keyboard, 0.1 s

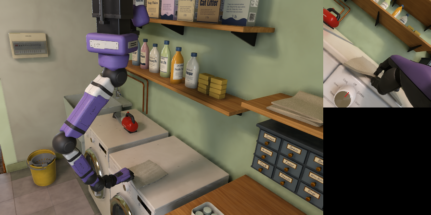R -143 924 1164, 46 77 44, 56 -64 53, 0, tips 20 43 120, 23 55 119, 6 37 87, -8 31 78, -18 32 71. Base. Camera 937, 2 37 93, 100 -5 0

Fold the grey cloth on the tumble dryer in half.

> d1 r2 w1 k3 j3 thumb 0 1 0
